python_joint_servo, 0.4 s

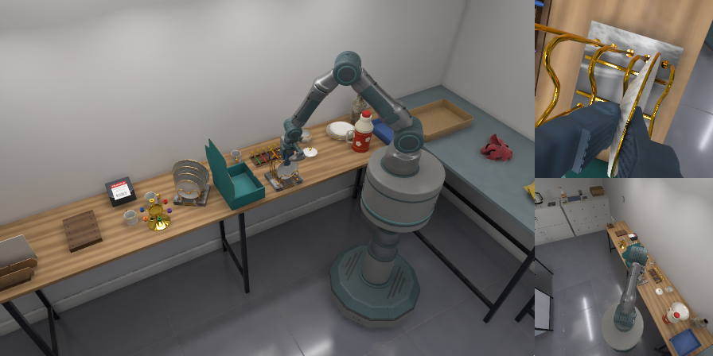R joints -19 40 113 -26 22 -15, 545 132 945, 16 -12 -98, -82 53 -20, 5. Torso joints 295. Base. Camera -160 1522 2283, 37 -63 -68, -87 -50 -1
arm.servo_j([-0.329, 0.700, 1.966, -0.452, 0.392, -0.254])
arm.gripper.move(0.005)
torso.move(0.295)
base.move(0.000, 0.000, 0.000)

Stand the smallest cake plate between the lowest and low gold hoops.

arm.servo_j([-0.329, 0.735, 1.965, -0.493, 0.360, -0.211])
arm.gripper.move(0.000)
